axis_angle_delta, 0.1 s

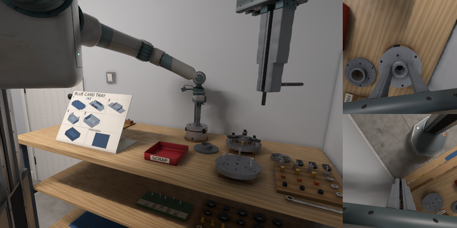R 427 -358 370, 0 0 -100, -6 100 0, 4. L 704 379 95, -1 0 -100, 32 95 0, 44. Base. Camera 167 -599 390, 35 91 -21, 93 -36 1

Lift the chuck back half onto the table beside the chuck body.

right position: -0.2 0.0 0.0; rotation: -0.25 -0.96 -0.12 0.1; gripper: 0.0
left position: 0.0 0.0 1.8; rotation: 0.37 -0.91 0.19 0.3; gripper: 3.4
base: 0.0 0.0 0.0
